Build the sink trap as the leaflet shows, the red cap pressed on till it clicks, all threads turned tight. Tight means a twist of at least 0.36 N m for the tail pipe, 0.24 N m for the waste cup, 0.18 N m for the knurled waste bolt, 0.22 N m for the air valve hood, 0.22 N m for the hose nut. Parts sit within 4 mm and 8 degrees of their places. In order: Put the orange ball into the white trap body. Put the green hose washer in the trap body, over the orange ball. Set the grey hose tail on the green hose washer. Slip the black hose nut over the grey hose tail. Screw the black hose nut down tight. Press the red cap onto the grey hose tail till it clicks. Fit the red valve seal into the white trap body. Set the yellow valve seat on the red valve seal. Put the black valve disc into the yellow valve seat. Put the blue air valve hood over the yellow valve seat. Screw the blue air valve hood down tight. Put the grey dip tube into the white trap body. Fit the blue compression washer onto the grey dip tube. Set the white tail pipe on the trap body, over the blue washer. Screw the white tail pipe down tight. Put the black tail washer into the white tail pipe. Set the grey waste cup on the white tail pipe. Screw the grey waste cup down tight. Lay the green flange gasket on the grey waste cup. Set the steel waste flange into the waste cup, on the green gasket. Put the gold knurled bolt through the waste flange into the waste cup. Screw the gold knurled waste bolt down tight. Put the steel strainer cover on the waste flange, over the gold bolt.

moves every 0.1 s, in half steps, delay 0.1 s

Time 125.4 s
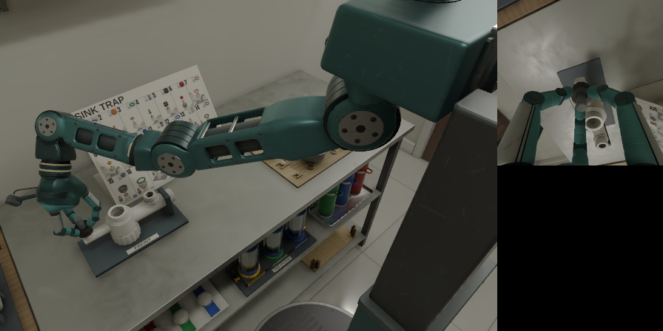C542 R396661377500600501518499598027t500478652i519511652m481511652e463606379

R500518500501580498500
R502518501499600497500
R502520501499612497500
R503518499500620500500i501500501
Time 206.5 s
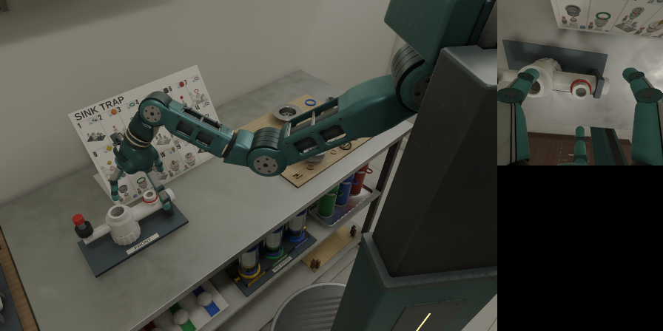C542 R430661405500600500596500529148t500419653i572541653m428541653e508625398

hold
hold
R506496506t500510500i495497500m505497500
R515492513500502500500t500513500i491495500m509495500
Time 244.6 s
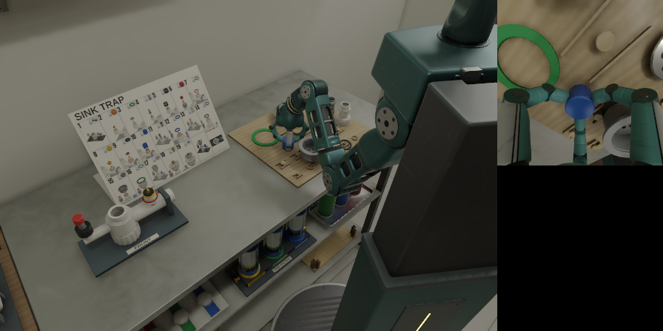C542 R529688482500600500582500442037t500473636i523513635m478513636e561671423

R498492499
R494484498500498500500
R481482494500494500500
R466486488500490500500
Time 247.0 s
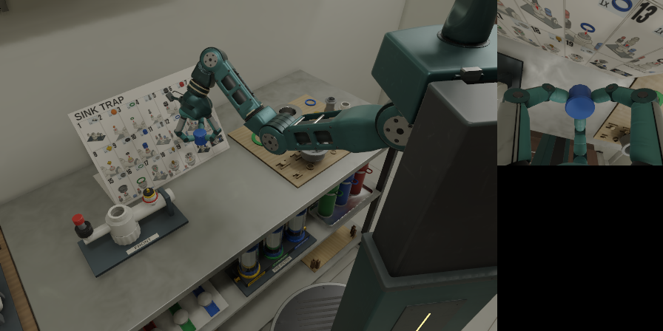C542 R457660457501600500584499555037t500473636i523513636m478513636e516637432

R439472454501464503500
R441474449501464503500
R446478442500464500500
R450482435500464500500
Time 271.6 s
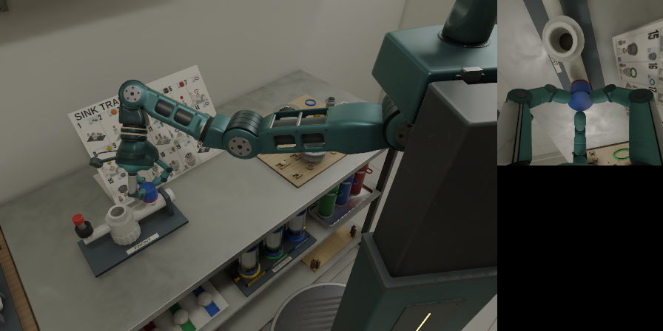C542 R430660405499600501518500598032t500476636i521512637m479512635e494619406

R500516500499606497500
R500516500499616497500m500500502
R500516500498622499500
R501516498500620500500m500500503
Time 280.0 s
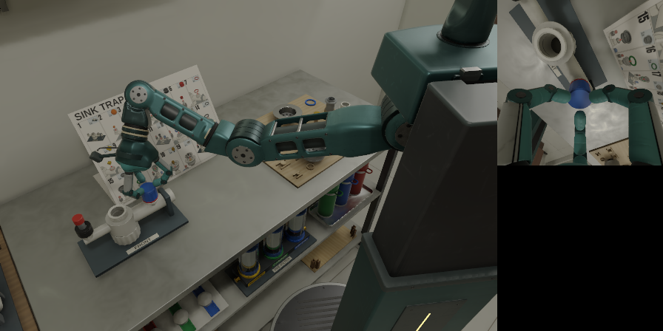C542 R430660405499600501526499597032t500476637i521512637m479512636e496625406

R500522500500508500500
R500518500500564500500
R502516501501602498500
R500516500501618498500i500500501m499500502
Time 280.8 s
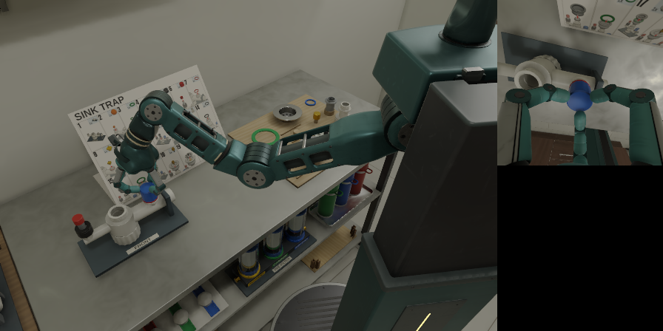C542 R430661405500600500596499528032t500474637i522513637m481511634e501637400

R498488499502502501500m496502505
R498490499502442501500t500502499m496503505
R502496501500400500500m498501501
R502498501499384502500m500500498
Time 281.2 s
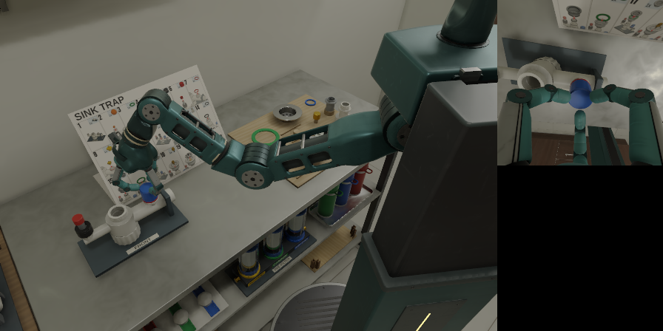C542 R430660405501600501591498541034t500476636i522512637m478513639e501637400

R499498502499382502500m501499497
R497500503499382502500
R497504501497398501500
R498514499498442499500t500499500
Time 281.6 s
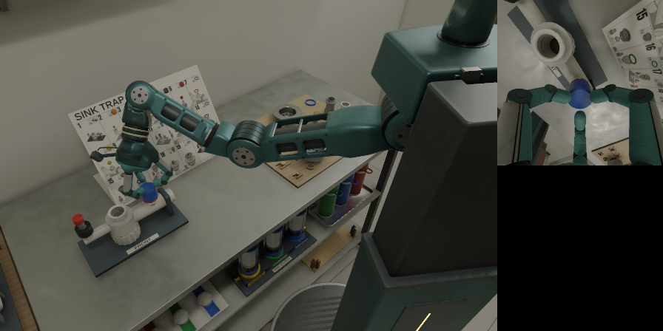C542 R430660405499600501528499596033t500476636i521512637m479512636e496625406

R500520500500500500500
R500518500500560500500
R500516500500600500500m500500502
R500514500501618498500
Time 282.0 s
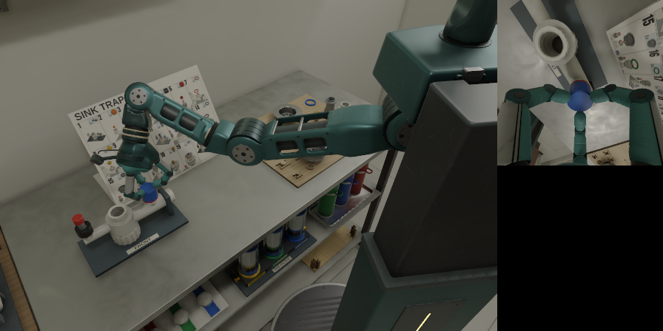C542 R430661405499600501540499592033t500474637i522513637m480511633e496624406

R501512498500622500500t500502500m498501504
R501512498500622500500m497502505
R499512497499608502500t500503500m496502506
R499512497501566503500i499499499m495503506
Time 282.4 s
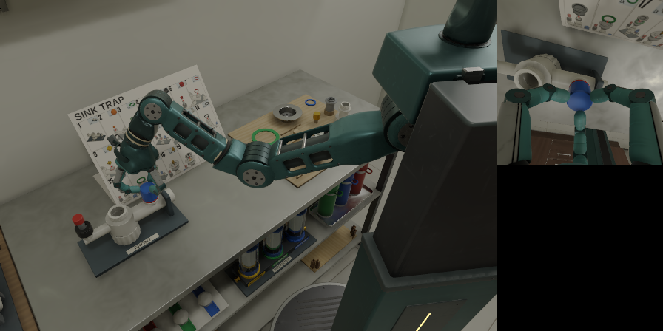C542 R430661405501600500595499530032t500474637i522513637m481511634e501637401

R498512499502524501500t500503499
Rm494504507
hold
R498510499t500499499i502501499m489506507
R498500499t500494500i506503499m484509507
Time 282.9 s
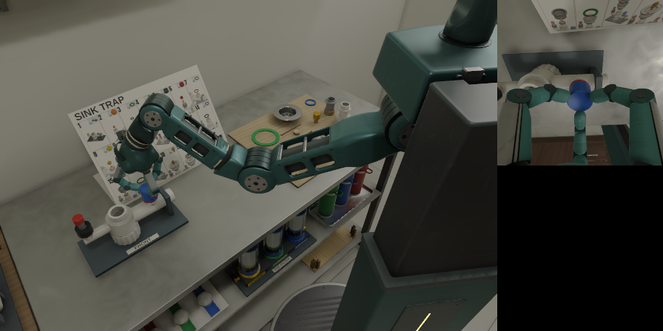C542 R430661405500600500599500512032t500475637i522513637m481511634e502639398

R499492497500492500500t500493499i506504499m483510506
R501494496500458500500i504502500m483510505
R502494501499426502500m500500498
R501498503499414502500m506497496
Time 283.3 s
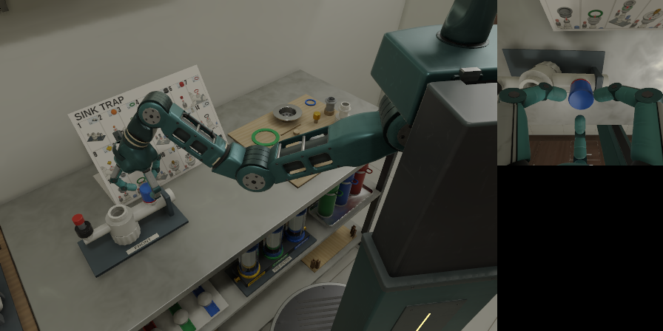C542 R430660405501600501597499525052t500468636i527516636m466520641e501638399

R499500502500412500500m507496496
R498500499500410500500m504498498
R498500499500412500500m502499499
R499498502499412502500
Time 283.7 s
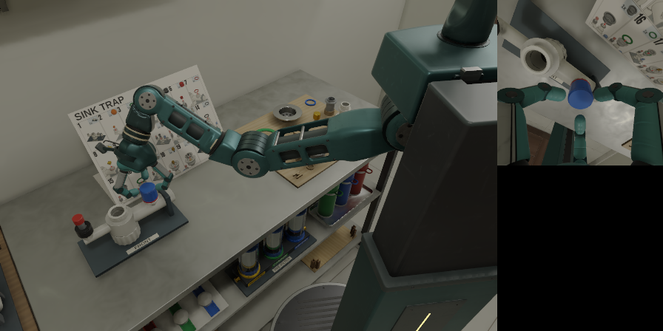C542 R430660405500600501561499579049t500468636i527516636m471517637e498630404

R501502503497422501500
R500516500498456499500
R500526500500484500500
R500524500
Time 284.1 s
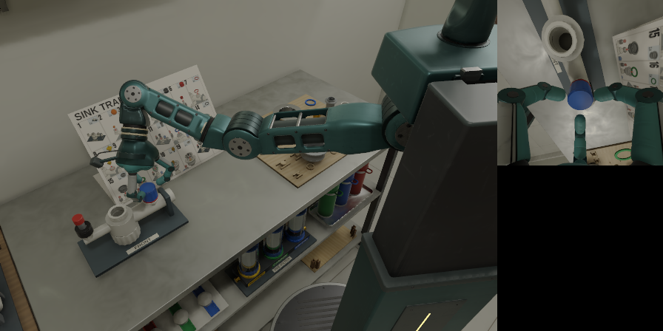C542 R430661405500600500514500599048t500468636i527516636m472516636e494619406

R500518500
hold
hold
hold
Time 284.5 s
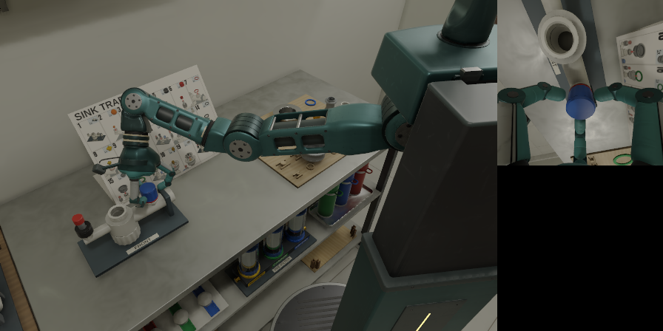C542 R430665405500600500513500599048t500468636i527516636m472516636e495621406

Rt500503500i497498500m504498500
Rt500505500
Rt500504500i496498500m504498500
Rt500504500i496498500m504498500
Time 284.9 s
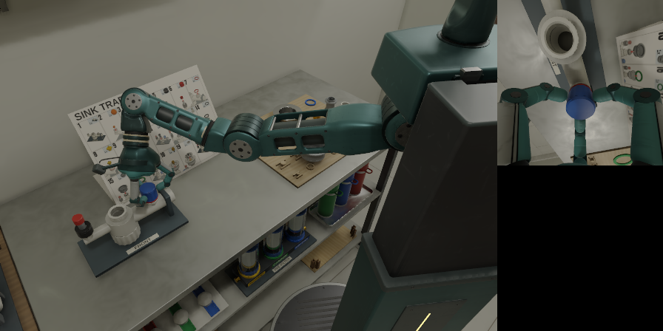C542 R430665405500600500513500599041t500471636i525514636m475515636e495621406

Rt500504500i496498500m500500501
Rt500500499i499499500m501499500
Rt500507496i489494494m512493493
Rt500513492i482490487m520489486
R500500500m518490487
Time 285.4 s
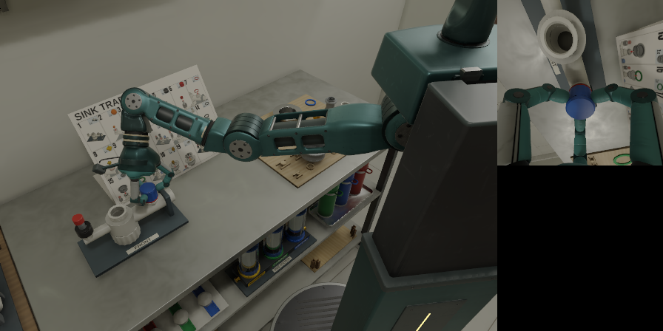C542 R430665405500600500513500599036t500474636i523513636m477513636e495621406

hold
Ri483490488m518490488
Rt500513493i482490488
Rm519489487
Ri481489487
Rt500514492i481489486m520488486
R500498500500504500500i480489486
R500498500500510500500m521488485
R500498500500518500500t500516490i478487483m523487483
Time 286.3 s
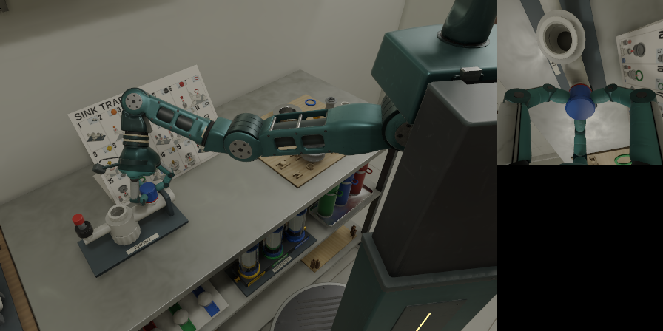C542 R430665405500600500515500599036t500474635i522513636m477513636e495621406

R500498500502524501500t500517490m523486482
R500498500502526501500
R500498500500526500500i477487482
R500498500500524500500
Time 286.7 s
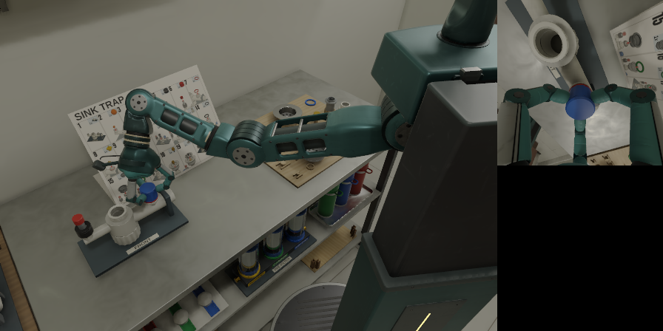C542 R430665405500600500531500595036t500474635i522513636m477513636e497626406

R500498500500520500500
R500498500500512500500
hold
hold
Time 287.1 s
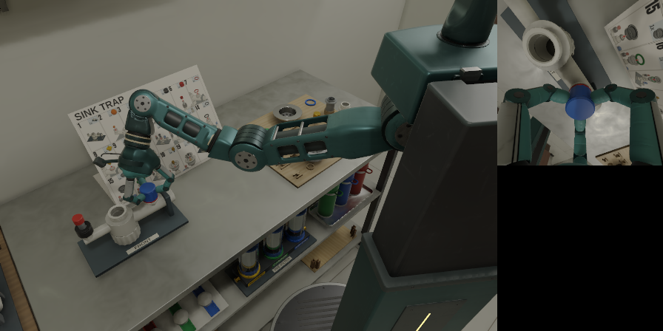C542 R430665405500600500540500591036t500474636i522513635m477513636e498628406

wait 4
R500496500502508501500
R500496500502514501500
R500498500500522500500
R500498500500524500500
R500498500500522500500
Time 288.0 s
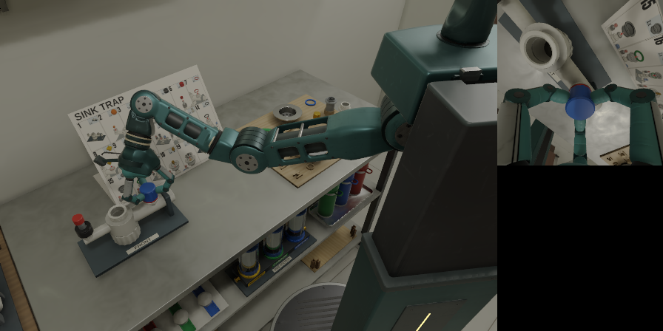C542 R430665405500600500547500588036t500474636i522513635m477513636e498630405

R500498500500518500500
hold
R500498500502508501500
hold
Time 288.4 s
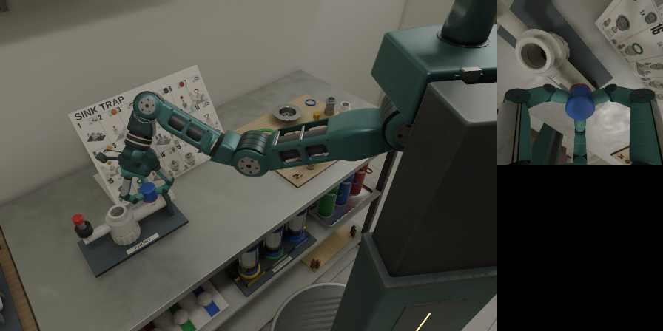C542 R430665405500600500556500583036t500474636i522513635m477513636e499632405

hold
Rt500513492i482490487m519489487
Rt500505498i493496497m507496497
Rt500499500i500500501m500500501
Ri501501500m499501500
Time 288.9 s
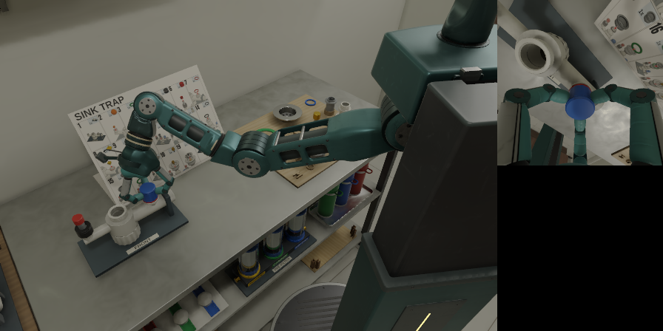C542 R430665405499600500557500582036t500474636i522513636m477514636e499632405

Rt500498499i502501499m499501499
Rt500498499i502501499m499501499
Rt500496500i503502500m497502500
Rm497502500
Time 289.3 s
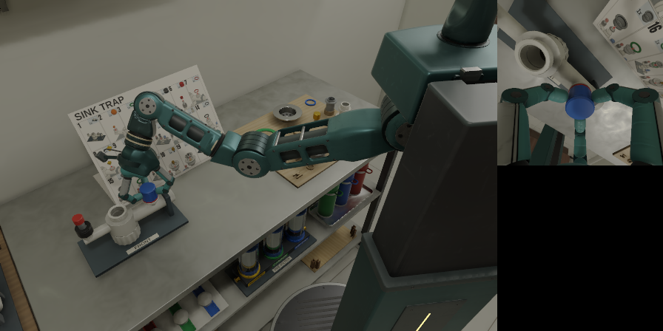C542 R430665405499600501558500582042t500471635i525514636m474515636e499632405

Rm499501500
hold
Ri501501500
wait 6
R502480501t500504500i496498500m504498500
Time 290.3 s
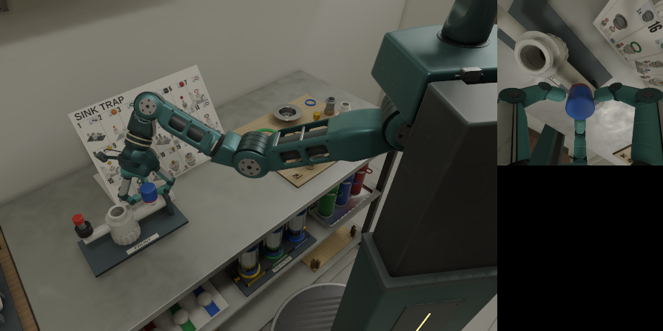C542 R430665405500600501558500581047t500468636i527516636m472516636e499633404

R504460506
R515456530500506500500m504498500
R528466560500514500500t500502500i498499499m502499499
R537476584498522499500t500505498i494497497m506496497
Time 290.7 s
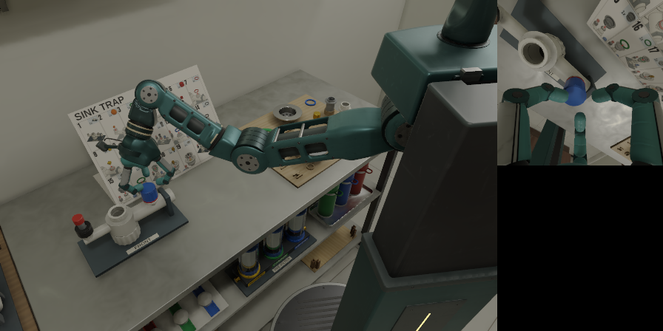C542 R432658409499600501560500580039t500472636i524514636m476514636e499631406

R542478594498526499500t500501500i499499500m502499499
R545480598501528498500t500503499i495497498m505497498
R548482596501530498500t500498502i502501502m497502502
R548484596500530500500m497502502
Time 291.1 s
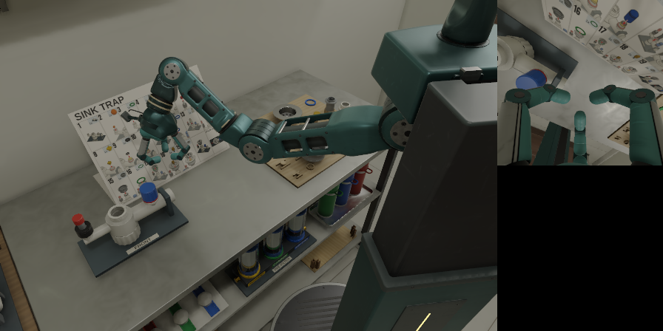C542 R441653429500600500575500566031t500475635i520512634m480511634e503632417

R550486597500532500500t500498501
R552488598501532498500
R552492596501534498500
R555494593500534500500
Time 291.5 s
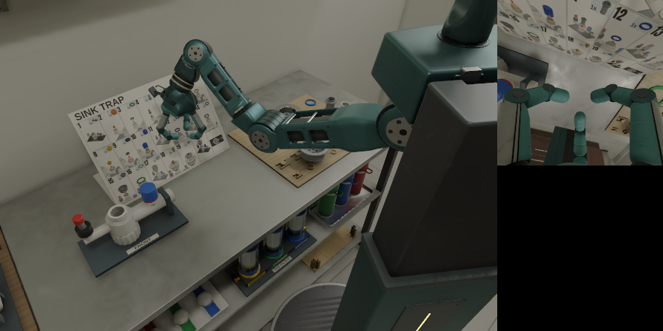C542 R452650450500600500588500547037t500473636i523513636m477513636e510633428

R560500590500534500500
R566508586500534500500
R572514581502536501500
R579520571503536499500
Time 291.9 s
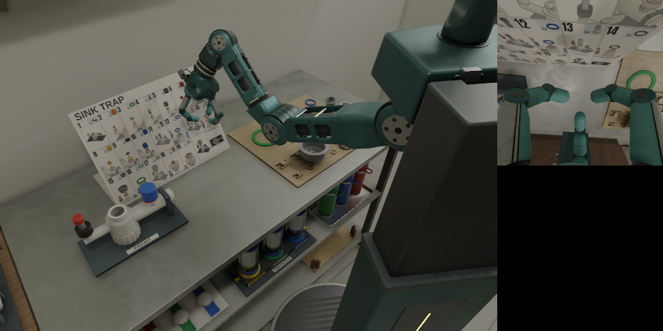C542 R465651469500600499597500523037t500473636i523513636m477513636e518635437

R585526562501534498500
R588528557500534500500
R590528553500534500500
R593526550500536500500
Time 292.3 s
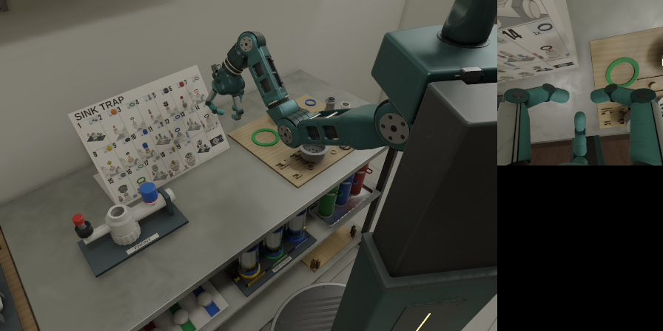C542 R483657483500600500600500497037t500473636i523513636m477513636e530642442

R595524549501536498500
R593522548501536498500
R593520550500536500500
R594518553500536500500
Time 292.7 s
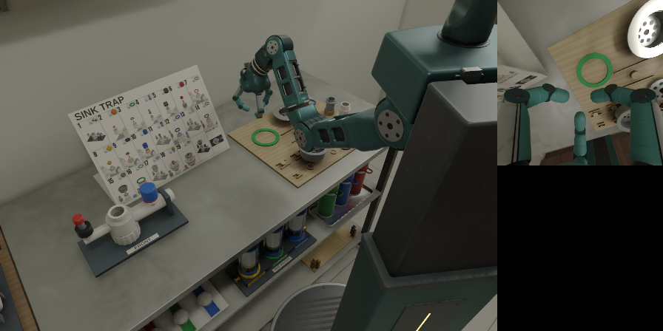C542 R504662493500600500595500470037t500473636i523513636m477513636e542648444

R594516553501536498500
R594514553501536498500
R594514553500536500500
R593514555500534500500
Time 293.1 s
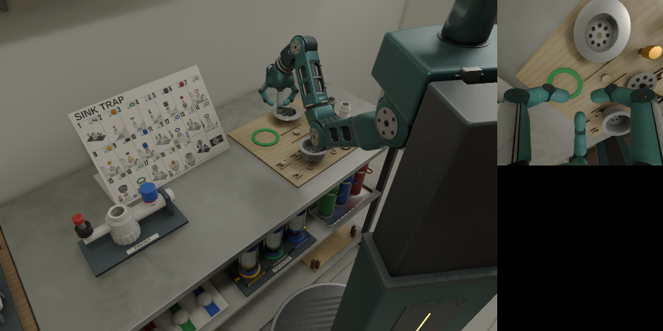C542 R524665505500600500584500446037t500473636i523513636m477513636e553650447

R593512555500532500500
R593510555501532498500
R593512555501532498500
R593512555501530498500
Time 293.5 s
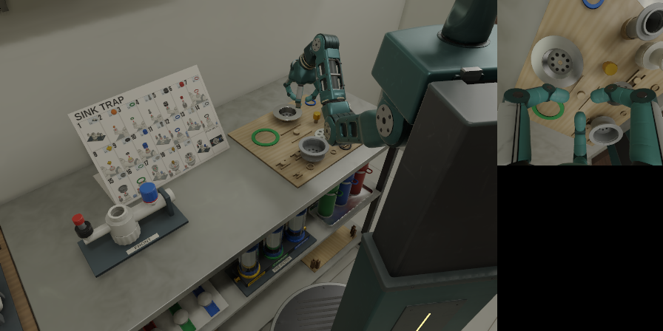C542 R544668516500600499568500427037t500473636i523513636m477513636e563649451

R592510554502528501500
R586508552502524501500
R577508547500520500500
R565508539501516498500
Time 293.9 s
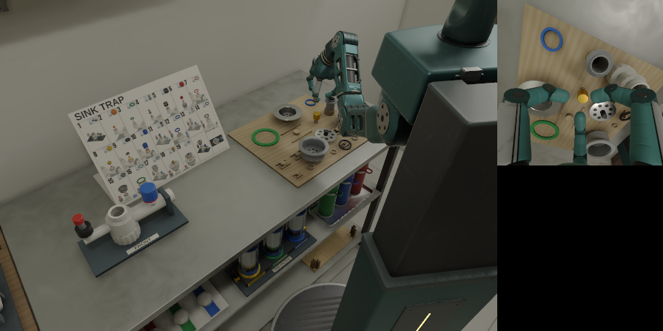C542 R563670528499600499553500415037t500473636i523513636m477513636e572645455

R553508531503512499500
R535508520
R520508511500504500500
R507506504
